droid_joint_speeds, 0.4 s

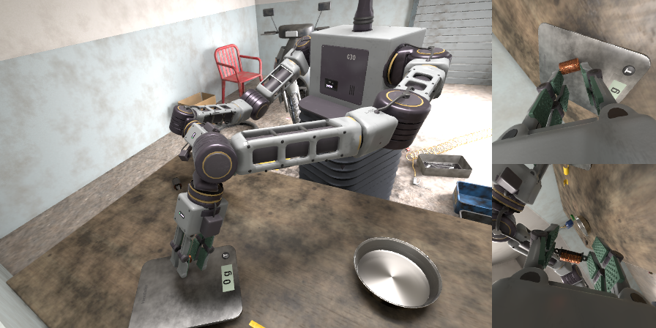R joints 61 -1 -32 54 -82 78 69, 683 155 1053, -15 96 -25, -68 -28 -67, 61. L joints 88 26 -79 43 -106 71 -65, 868 309 975, 43 0 -90, -89 -15 -42, 32. Torso joints 286. Camera 889 673 1415, -37 -74 -56, -85 51 -11

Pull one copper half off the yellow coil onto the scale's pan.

[0.03, 0.04, -0.08, 0.00, 0.09, -0.04, 1.50, 0.51, -0.06, 0.00, -0.03, 0.02, -0.04, -0.07, 0.04, 0.80, 0.000]
